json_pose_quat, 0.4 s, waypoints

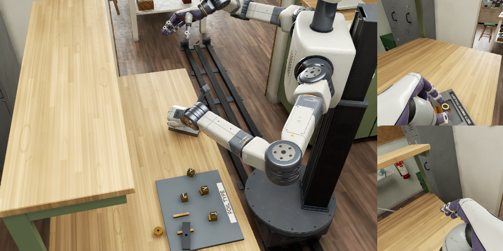R 584 -77 266, 33 70 -64, 88 -47 -6, 96, tips 15 -12 123, 21 106 124, 4 106 125, -13 107 122, -28 104 102. L 504 206 70, -15 -56 -82, -95 30 -3, 6, tips 15 -32 125, 15 -61 126, 7 -45 63, -10 -42 56, -22 -42 51. Base. Camera 326 1281 1004, 11 -74 -66, -99 -15 0
{"right": {"position": [0.584, -0.077, 0.266], "rotation": [0.241, -0.782, -0.455, -0.351], "gripper": 0.096, "thumb": [0.015, -0.012, 0.123], "index": [0.021, 0.106, 0.124], "middle": [0.004, 0.106, 0.125], "ring": [-0.013, 0.107, 0.122], "little": [-0.028, 0.104, 0.102]}, "left": {"position": [0.504, 0.206, 0.070], "rotation": [0.234, 0.560, -0.771, 0.190], "gripper": 0.006, "thumb": [0.015, -0.032, 0.125], "index": [0.015, -0.061, 0.126], "middle": [0.007, -0.045, 0.063], "ring": [-0.010, -0.042, 0.056], "little": [-0.022, -0.042, 0.051]}, "base": [0.000, 0.000, 0.000]}

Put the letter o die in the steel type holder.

{"right": {"position": [0.584, -0.077, 0.265]}, "left": {"position": [0.502, 0.178, 0.048], "rotation": [0.276, 0.579, -0.727, 0.246], "gripper": 0.000, "thumb": [0.016, -0.048, 0.120], "index": [0.018, -0.046, 0.121], "ring": [-0.010, -0.041, 0.057], "little": [-0.021, -0.041, 0.052]}}
